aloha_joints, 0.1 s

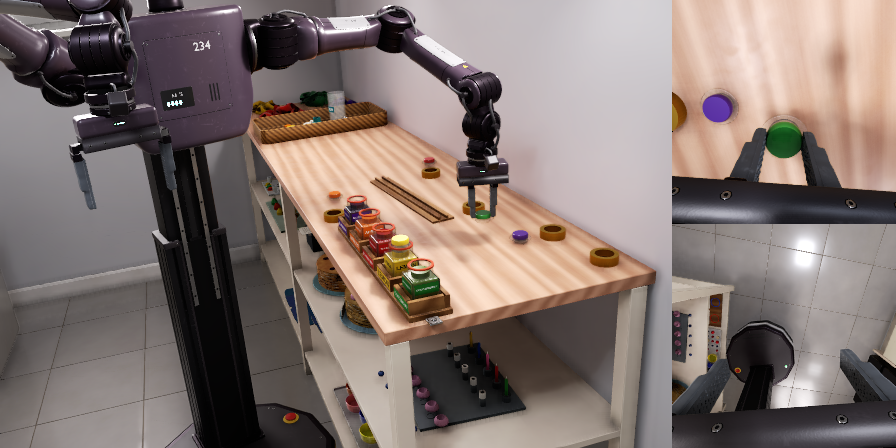R joints -41 140 52 107 -77 33 149, 464 -217 360, 0 0 -100, 0 -100 0, 110. L joints 79 89 -106 84 -63 3 53, 349 575 79, 0 0 -100, -54 -84 0, 35. Torso joints 863. Base. Camera 1437 -387 639, -82 43 -36, 50 86 -10
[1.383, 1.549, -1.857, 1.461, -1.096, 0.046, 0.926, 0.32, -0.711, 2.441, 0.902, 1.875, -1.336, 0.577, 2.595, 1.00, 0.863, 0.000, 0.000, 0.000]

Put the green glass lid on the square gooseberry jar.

[1.397, 1.508, -1.810, 1.560, -1.155, -0.004, 1.056, 0.00, -0.710, 2.439, 0.903, 1.878, -1.337, 0.576, 2.597, 1.00, 0.863, 0.000, 0.000, 0.000]
